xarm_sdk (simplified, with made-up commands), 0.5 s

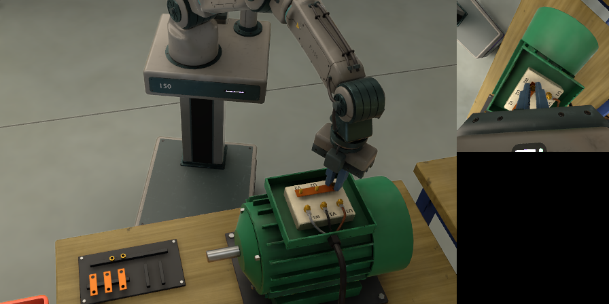R 616 368 289, -1 -2 -100, 55 83 -2, 10. Camera 1323 196 1128, -67 -4 -74, -9 100 3
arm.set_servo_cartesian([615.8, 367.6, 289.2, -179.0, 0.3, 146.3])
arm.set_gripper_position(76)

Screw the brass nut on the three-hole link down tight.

arm.set_servo_cartesian([617.9, 366.4, 288.8, -180.5, 1.3, 83.1])
arm.set_gripper_position(0)
